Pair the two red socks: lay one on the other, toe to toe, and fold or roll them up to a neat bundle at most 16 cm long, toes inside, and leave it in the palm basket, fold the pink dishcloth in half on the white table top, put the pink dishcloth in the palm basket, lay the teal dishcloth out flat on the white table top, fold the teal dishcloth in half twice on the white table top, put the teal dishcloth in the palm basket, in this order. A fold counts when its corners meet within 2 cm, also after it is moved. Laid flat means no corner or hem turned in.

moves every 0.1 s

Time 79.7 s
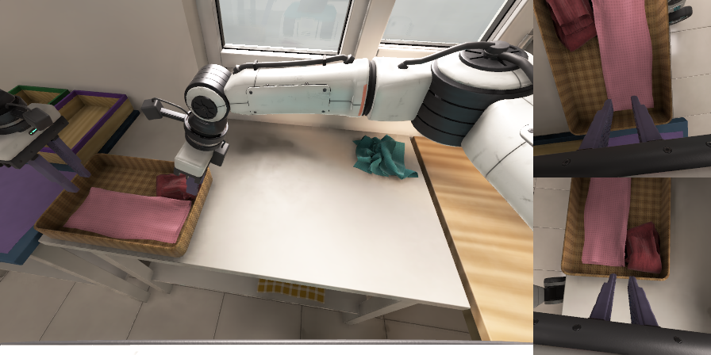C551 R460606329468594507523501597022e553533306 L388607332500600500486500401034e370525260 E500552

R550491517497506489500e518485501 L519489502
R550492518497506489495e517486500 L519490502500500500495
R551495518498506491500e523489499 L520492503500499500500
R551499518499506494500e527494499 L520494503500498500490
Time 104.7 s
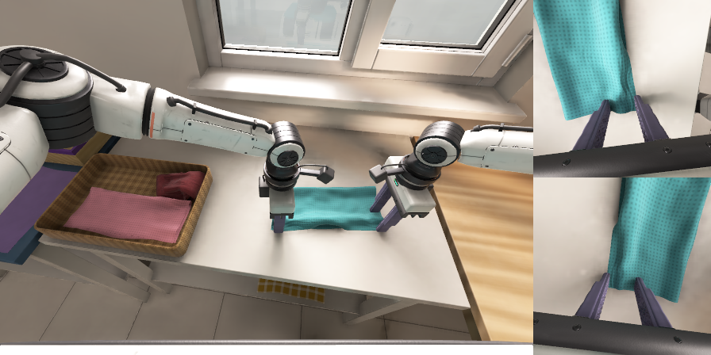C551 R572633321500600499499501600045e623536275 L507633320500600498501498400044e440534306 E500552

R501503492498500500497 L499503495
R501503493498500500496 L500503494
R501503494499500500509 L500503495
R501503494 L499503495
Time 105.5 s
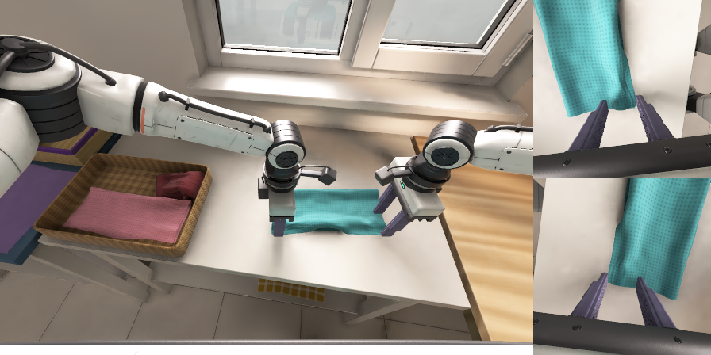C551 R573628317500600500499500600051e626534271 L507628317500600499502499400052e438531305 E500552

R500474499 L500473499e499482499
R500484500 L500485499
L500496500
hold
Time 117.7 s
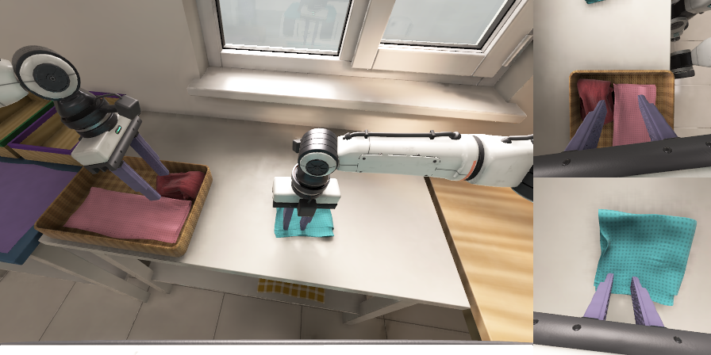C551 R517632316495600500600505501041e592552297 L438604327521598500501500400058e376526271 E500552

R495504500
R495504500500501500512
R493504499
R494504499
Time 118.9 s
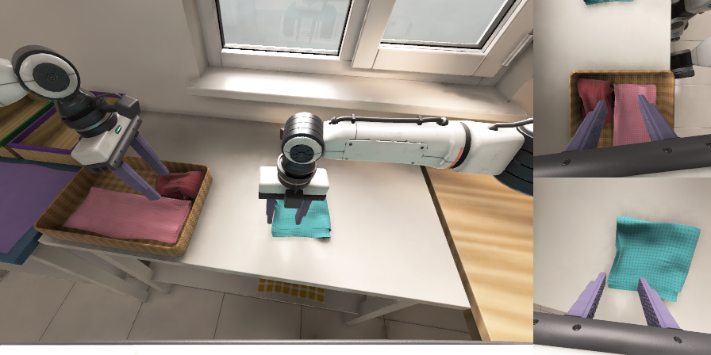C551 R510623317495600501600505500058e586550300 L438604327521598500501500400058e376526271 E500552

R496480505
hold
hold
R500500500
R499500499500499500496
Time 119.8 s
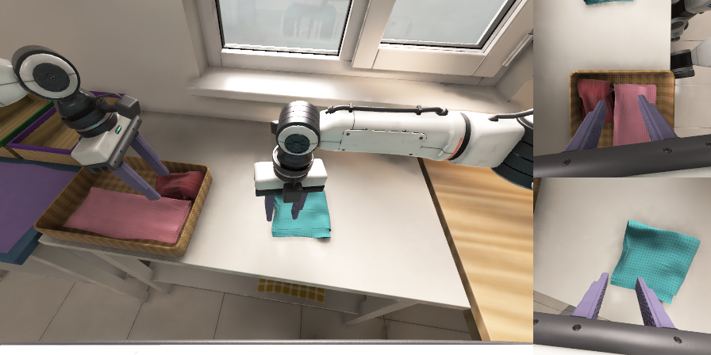C551 R508620317496600501599504516045e585547301 L438604327521598500501500400058e376526271 E500552

R497504494501482498500e493495503
R497504494501482498496
R497503495501482498500
R498503495501482498500
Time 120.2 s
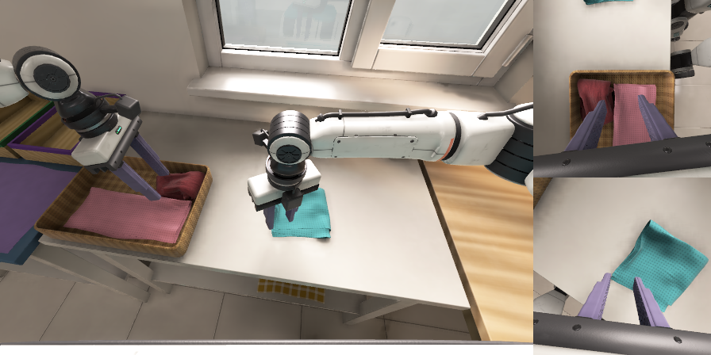C551 R507622314499600501592501539041e582546302 L438604327521598500501500400058e376526271 E500552

R497504495501482498500
R497504495501483498500
R498504495501483498500
R498503495501482498488
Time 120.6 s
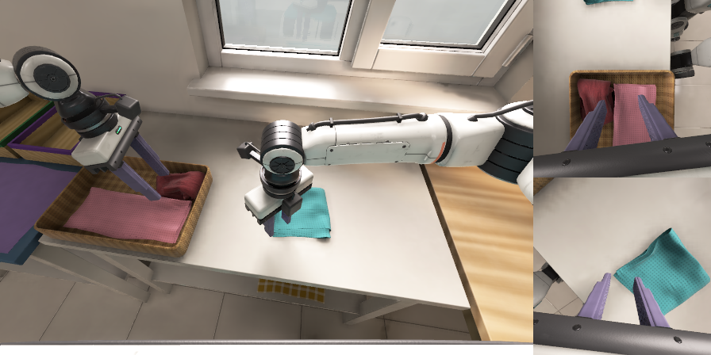C551 R506624312502600503576497565041e579546303 L438604327521598500501500400058e376526271 E500552

R497503495501482498500
R497504495501483498500
R498509496501485498500
R498515496501488499500
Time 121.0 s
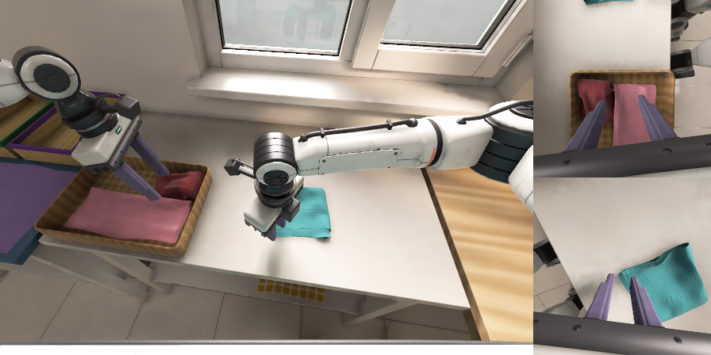C551 R505627310504600505557494582029e577547303 L438604327521598500501500400058e376526271 E500552

R499518498500493500500
R500517500500498500495
R500513500e498503500
R500508501500500500491
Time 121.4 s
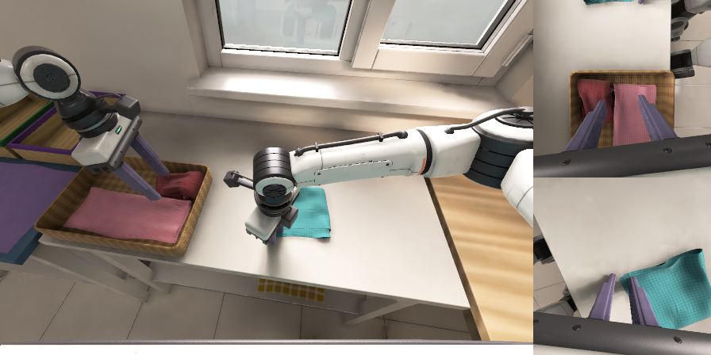C551 R505633310504600506554493584016e576549303 L438604327521598500501500400058e376526271 E500552

R501505501
R502505500499500500492
R502506501
R502506501
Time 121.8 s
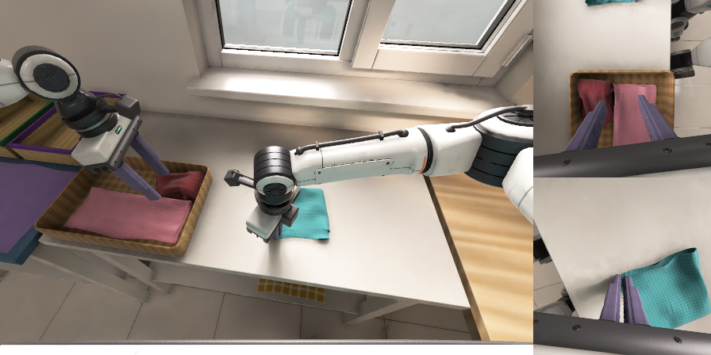C551 R505632311504600506554492584006e576549303 L438604327521598500501500400058e376526271 E500552

R502506501499501500495
R503506502
R503506501499500500500
hold
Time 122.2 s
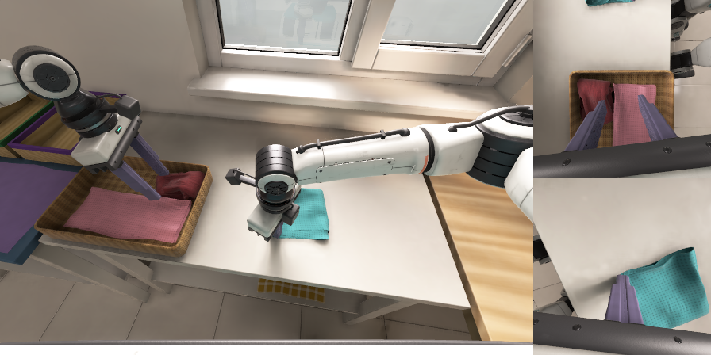C551 R505632311503600506554493584000e576549303 L438604327521598500501500400058e376526271 E500552

R503506502
R503506502499501500510
R503506502
hold
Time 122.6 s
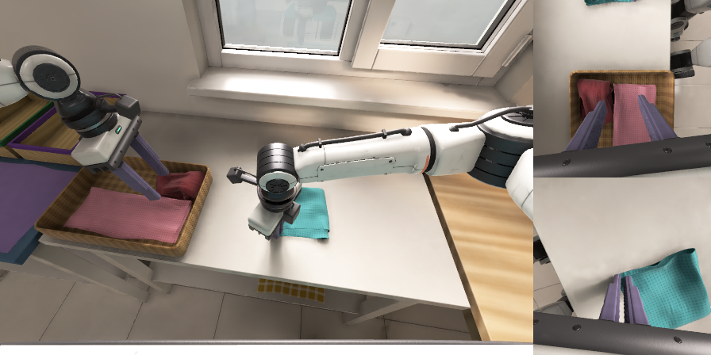C551 R506632312503600506554493584008e577549303 L438604327521598500501500400058e376526271 E500552

hold
R502505500500500499509
hold
R501505498
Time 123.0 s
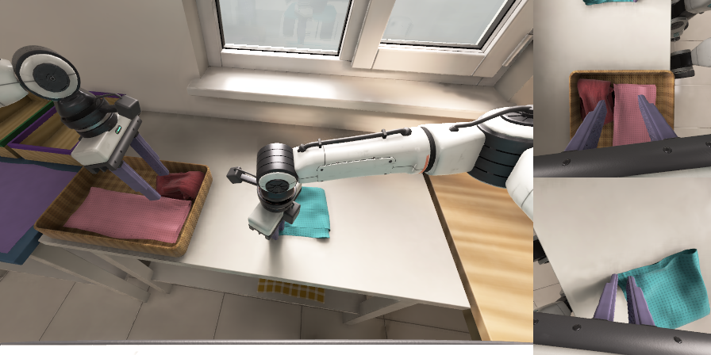C551 R506632312503600506554493584016e577548303 L438604327521598500501500400058e376526271 E500552

R501504497
R500503496
R500500496
R500495497499500500517
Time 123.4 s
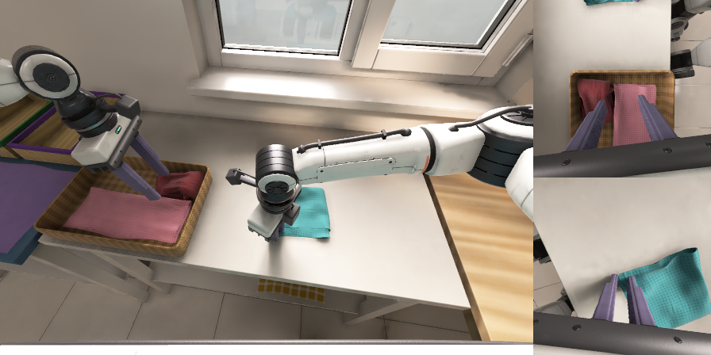C551 R506632311504600506554493584018e576548303 L438604327521598500501500400058e376526271 E500552

R501484501
R503474505
R505474507
R506478509
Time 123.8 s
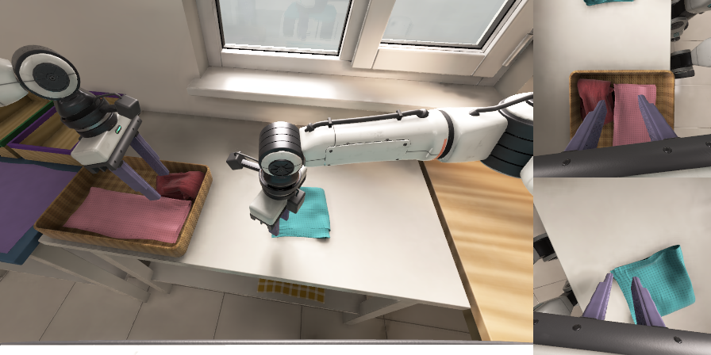C551 R507622313503600506554493584034e579544303 L438604327521598500501500400058e376526271 E500552

R504487506
hold
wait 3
R500501501
hold
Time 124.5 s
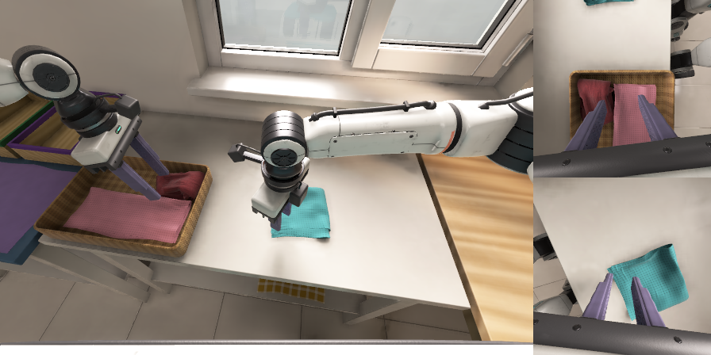C551 R508620314504600506554493584034e580542303 L438604327521598500501500400058e376526271 E500552

hold
hold
R500502500500497500500
R499503499501492500495
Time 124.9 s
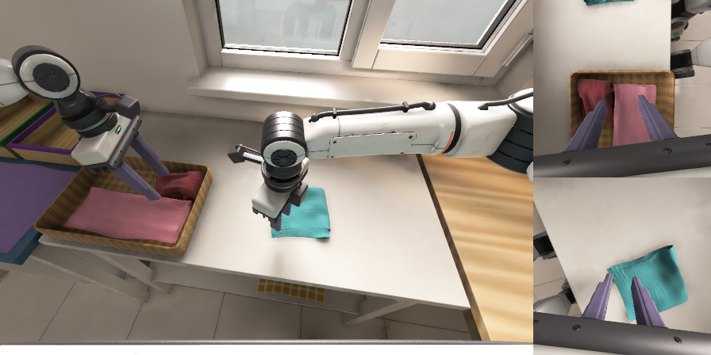C551 R508621314503600506551493586034e580542303 L438604327521598500501500400058e376526271 E500552

R498505499501488500500
R498506498501484499500
R497507498502483499500
R497507498502483500493e498497501
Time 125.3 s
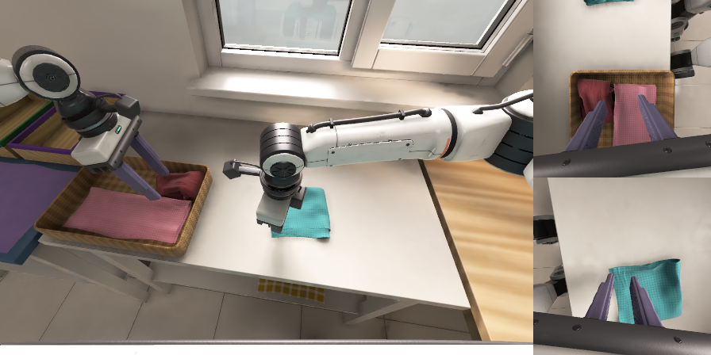C551 R507623314502600509529491595022e579543303 L438604327521598500501500400058e376526271 E500552

R497507497502483500500e501498500
R497506498502483500500
R498508498501483499500
R498511498501485499500
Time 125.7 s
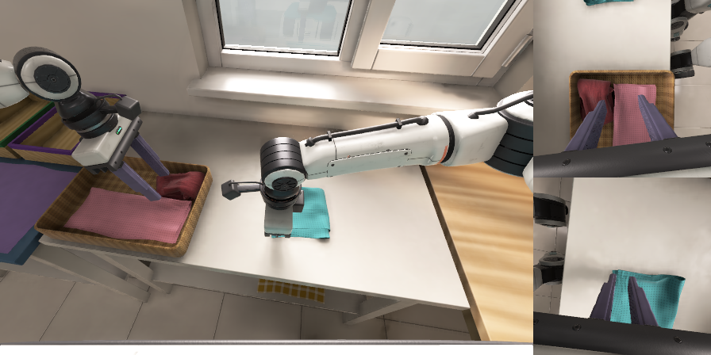C551 R506627313501599512504488599022e579543303 L438604327521598500501500400058e376526271 E500552

R498514499501490500500
R499516499501495500500
R500514500
R500511501
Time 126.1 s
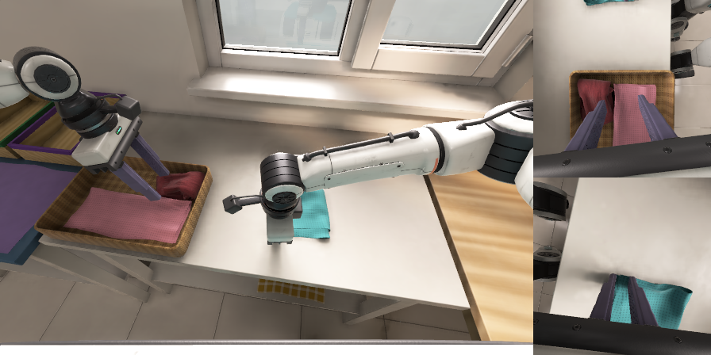C551 R505633312500599513496487599022e578546303 L438604327521598500501500400058e376526271 E500552

R500507501
R501507501
hold
R501507501500500500500
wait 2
R501507501500500500490
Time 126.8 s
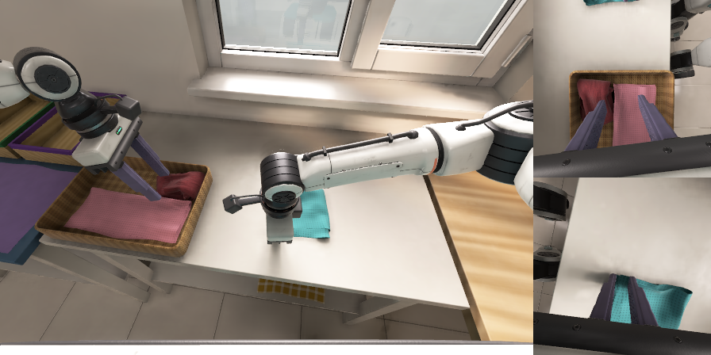C551 R505633313500599513496487599022e578547303 L438604327521598500501500400058e376526271 E500552

R501507502500500500490
R501507502500501500490
hold
hold
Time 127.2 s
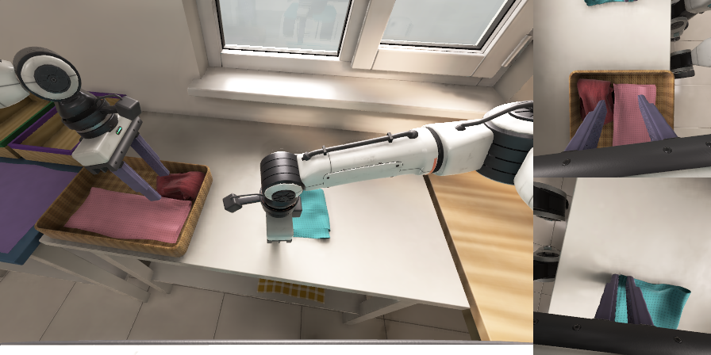C551 R505633313500599513496487599014e578547303 L438604327521598500501500400058e376526271 E500552

hold
R501507500500500500493
R501507501
R502507502499500500495
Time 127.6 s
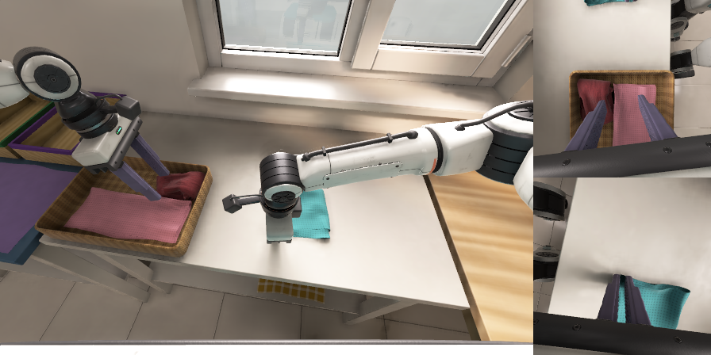C551 R505633313500599514496486599010e578547303 L438604327521598500501500400058e376526271 E500552

R502507502499500500495
R502507502
R502507502
R502507503
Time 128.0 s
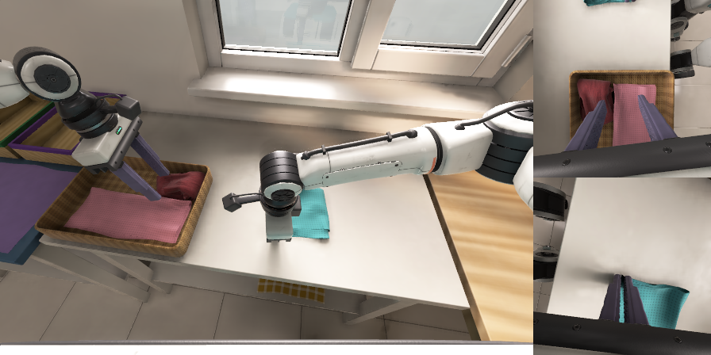C551 R505633314499599513496487599007e578547303 L438604327521598500501500400058e376526271 E500552

hold
R503507502
R503507502
hold
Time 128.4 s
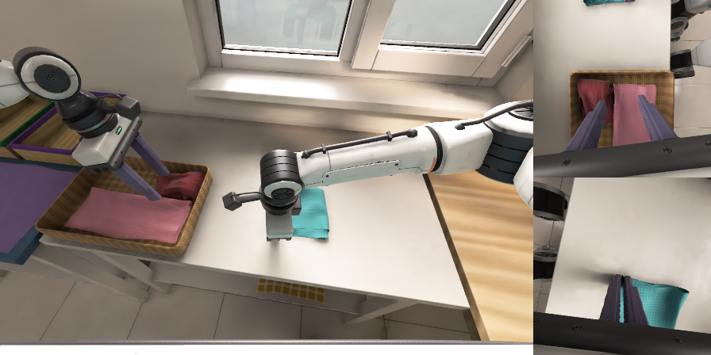C551 R505633314499599513496487599006e578547303 L438604327521598500501500400058e376526271 E500552

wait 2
R503506501
R503504501499501500507
R503502501
R502501500499500500510
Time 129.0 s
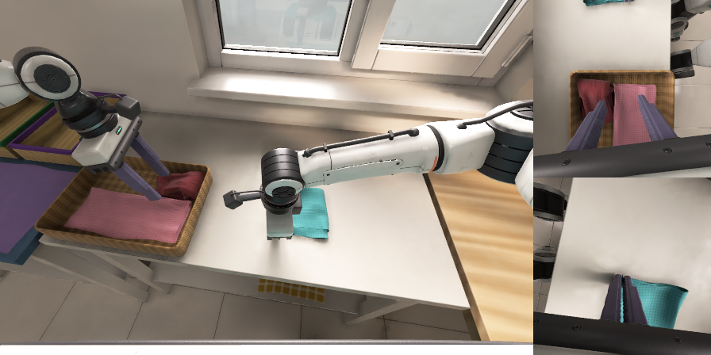C551 R505632315499599513496487599002e578546303 L438604327521598500501500400058e376526271 E500552

R501500500500500500510
R500498500500501500503
R500498500
R500497500500500500508
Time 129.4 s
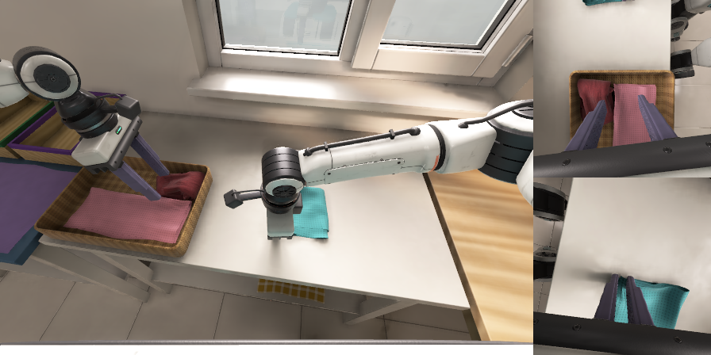C551 R505632314499599513497487599015e578546303 L438604327521598500501500400058e376526271 E500552

R501492501
R505485503499501500513
R516480509495505500500
R526478515492509500500e520484496
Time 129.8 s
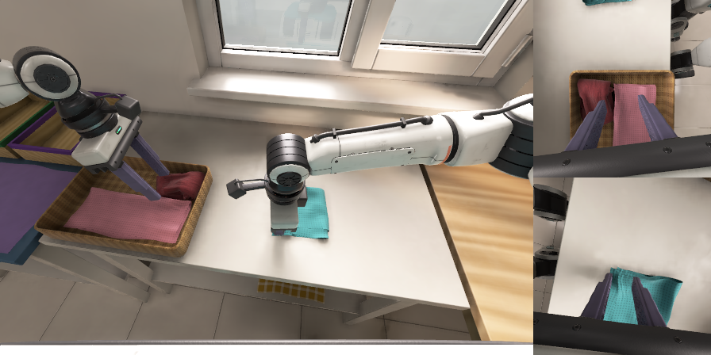C551 R509626316500600510500490600036e582543302 L438604327521598500501500400058e376526271 E500552

R527482515492509500500
R521487511493507500500
R511493506496504500500
R504498502
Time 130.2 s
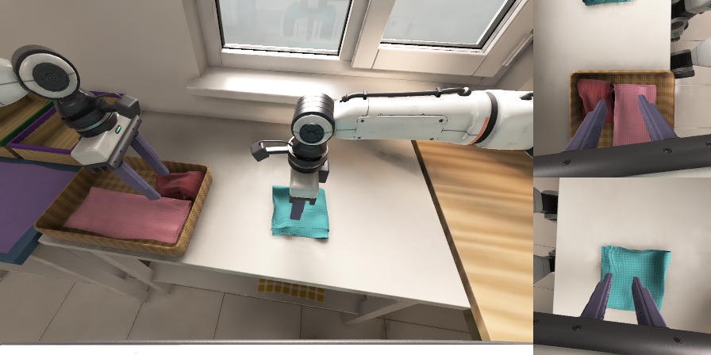C551 R517619321500600500510500599036e588539301 L438603327521598500501500400058e376526271 E500552

hold
hold
R501501501500500500496 L508501499500500501500
R502501502500500500492 L518502498500500503500
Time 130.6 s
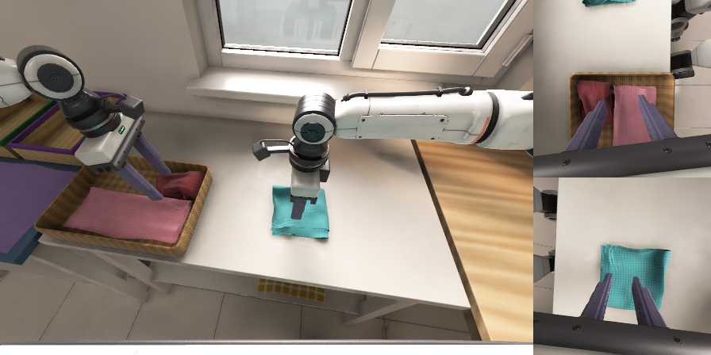C551 R518619322500600500510500599036e589539301 L441604327520598500501500400058e376526272 E500552

R504500504 L531502496500501505500
R505500505500500500491 L542503494500501506500
R506500507 L548506493500500506500
R506501507 L550508494500500507500e541494536
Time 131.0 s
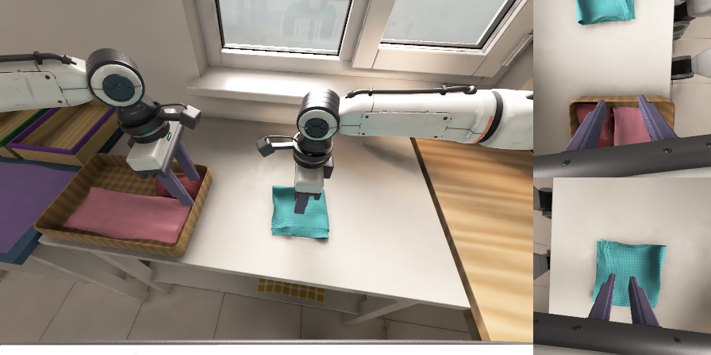C551 R520620324500600500510500599024e590539300 L459606324511599500500500400058e387524284 E500552

R505502508 L549511495500502507500e547494535
R505502509 L547513496500502507500e549498531
R504501507 L537513497500502505500e542502523
R503501505 L526510498501502503500
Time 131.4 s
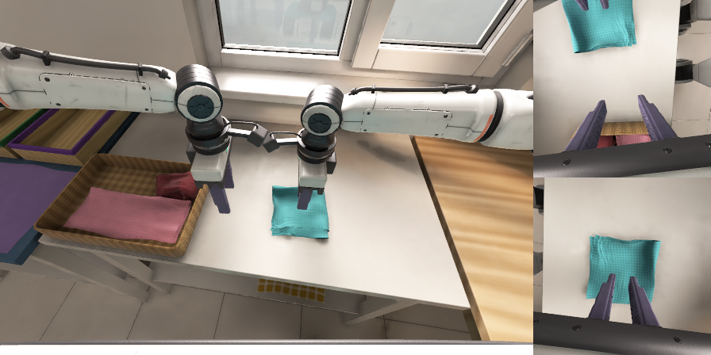C551 R522620327500600500510500599024e590539300 L478611323501600499497499400058e408523297 E500552

R501501503 L513505499501501501500
L504501500
L500500501500500500500
L500500500
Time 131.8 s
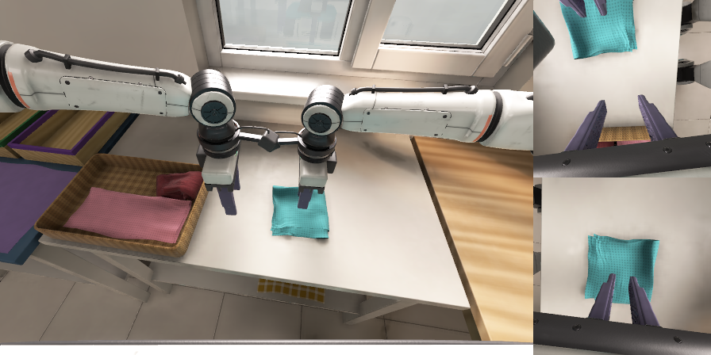C551 R522621328500600500510500599024e591539300 L480612323500600500497500400058e412524299 E500552

hold
R500501500
R500507500
R500515500
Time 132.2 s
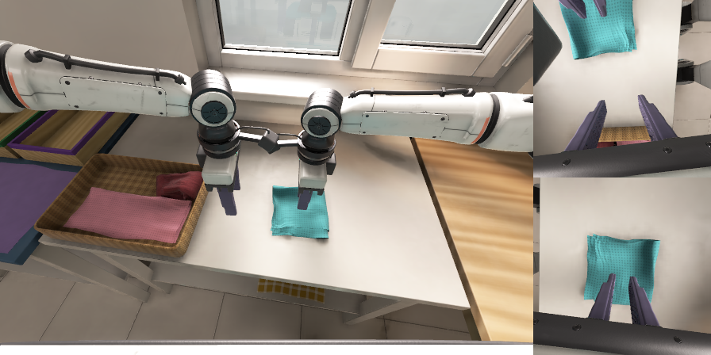C551 R522623328500600500510500599024e590540300 L480612323500600500497500400058e412524299 E500552

R500521501
R501525501
R500521499
R498514495
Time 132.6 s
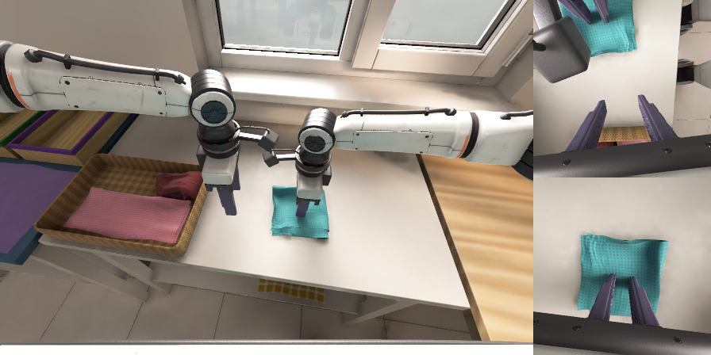C551 R522632328500600500510500599024e589545300 L480612323500600500497500400058e412524299 E500552

R496507488
R494504480
R492504472
R491504467e500501500
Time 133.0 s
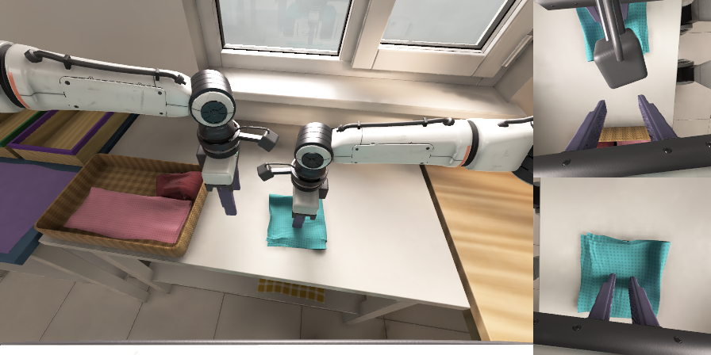C551 R519633319500600501510499599024e589546299 L480612323500600500497500400058e412524299 E500552

R491504465e498500501
R490504464
R490504464
R490503464
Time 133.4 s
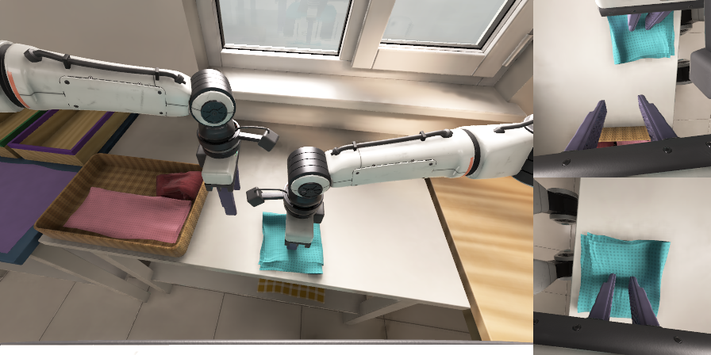C551 R515632305500600501510499599024e588546300 L480612323500600500497500400058e412524299 E500552

R491502466
R492500469 L500499500
R495494477 L501497499
R500486486 L502496497
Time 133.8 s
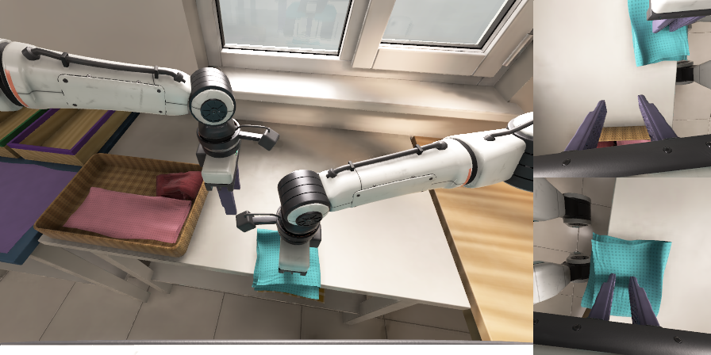C551 R512630293500600500510500599024e585548301 L480611322500600500497500400058e412523299 E500552

R511478495 L504497495500501500500
R523474501 L506497494
R536474504 L509498494500502500500
R544475505e545479478 L510499494500503500500
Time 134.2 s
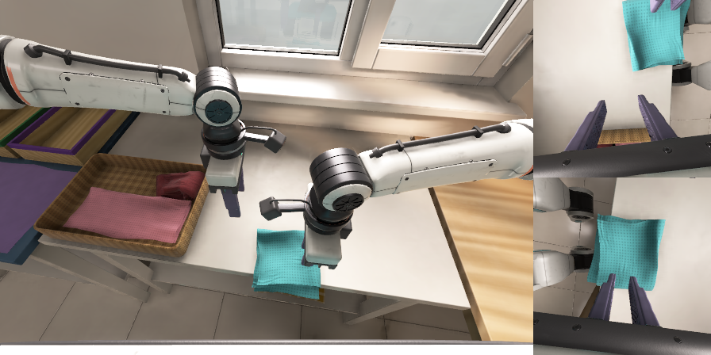C551 R524619294500600500510500599024e596541297 L483610320500600500494500400058e413523300 E500552

R547475505e547478472 L511499494500504500500
R547475505 L510499494500504500500
R547476504 L510499494500503500500
R546478504 L510500495500503500500
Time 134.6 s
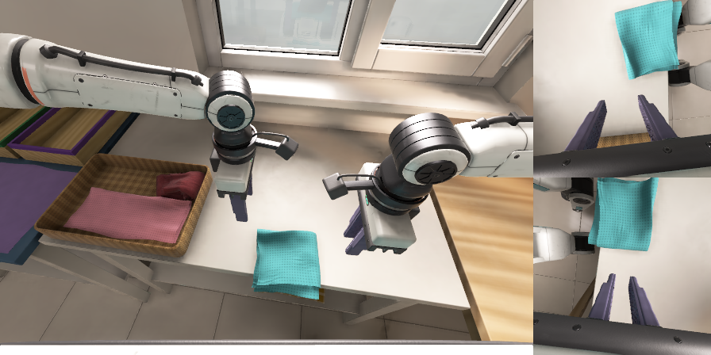C551 R545609296499600500510500599024e616534282 L488610317500600500489500401058e417523301 E500552

R537481504 L509499496500503500500
R527486503 L506499497
R515493502 L503500498
hold
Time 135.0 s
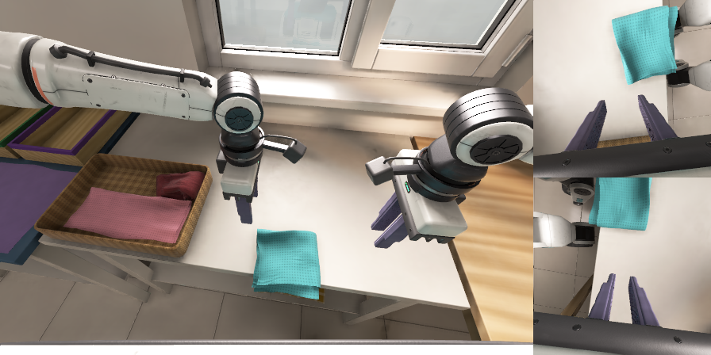C551 R555604297500600500510500599024e625531271 L490610316500600500487500401058e419523302 E500552

hold
hold
L505504496
L512509490500500500481
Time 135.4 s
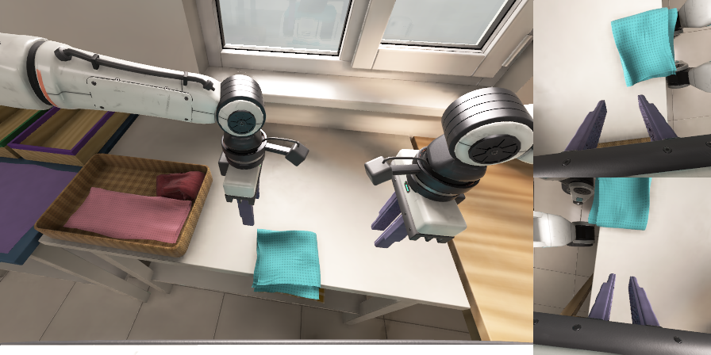C551 R555604297500600500510500599024e625531271 L492611315500600500487500401058e420523302 E500552

L521516483
L529522477500500500472e529508506
Re500498500 L534525473
L535525473
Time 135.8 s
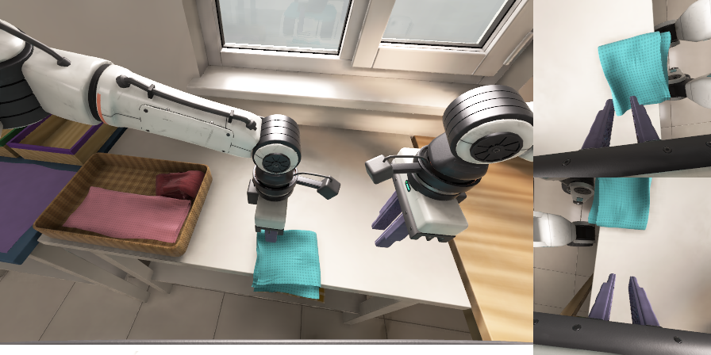C551 R555603297500600500510500599024e625531271 L505620305499600500487500401030e432527304 E500552

L530525476
L523524481
L513520489
L505517495
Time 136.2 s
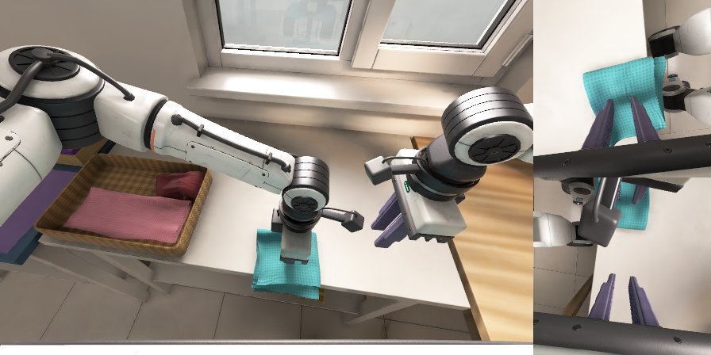C551 R555604297500600500510500599024e625531271 L513630298499600500487500401030e444534305 E500552

L501512497
L500508496
L499504494
L498503490
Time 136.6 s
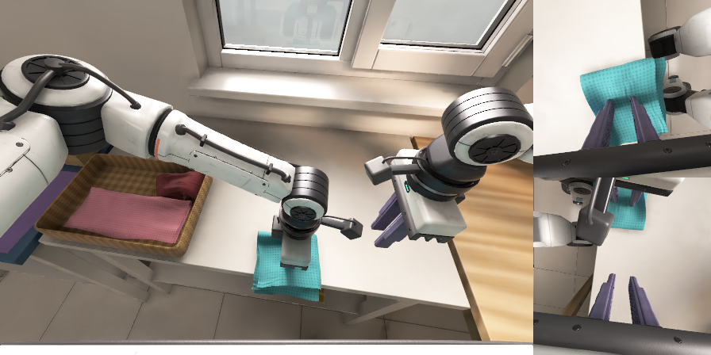C551 R555604297500600500510500599024e625531271 L513633296500600501487501401030e445536305 E500552

L498502489
L498499491499500500510
L497492495
L496483501500500500520
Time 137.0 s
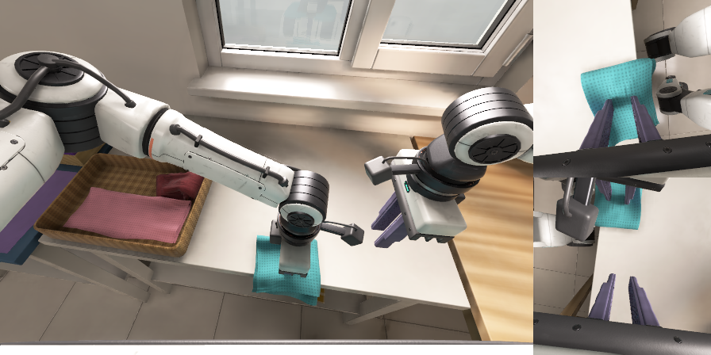C551 R555604297500600500510500599024e625531271 L512630293500600500487500401044e444535305 E500552

L494474507
L491471512
L490476513
L492483510
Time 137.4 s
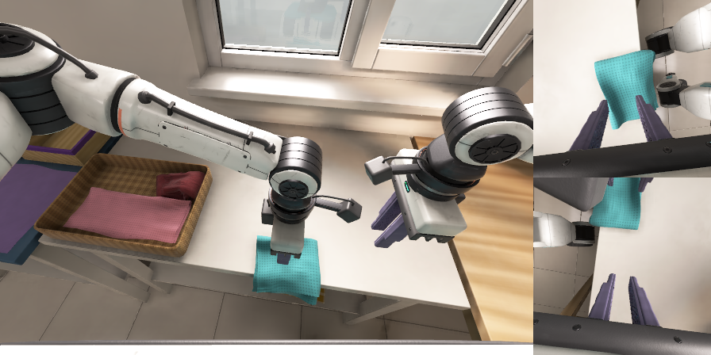C551 R555603297500600500510500599024e625531271 L509619298501600500487500401050e438529305 E500552

L495492505
hold
L500500500
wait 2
B498500500
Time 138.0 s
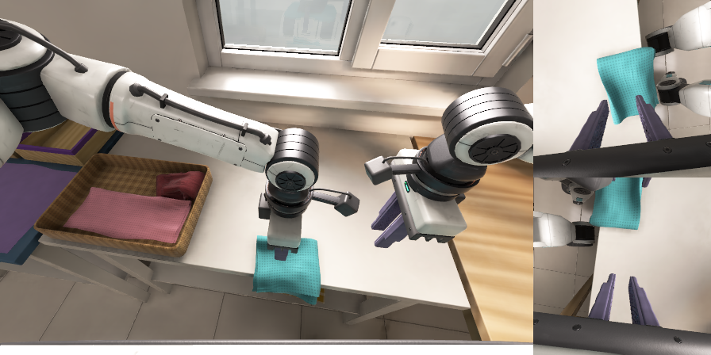C551 R555604297500600500510500599024e625531271 L508618299500600500487500401050e436528305 E500552

B490500500
B476500500
R500499498 B462500500
B451500500
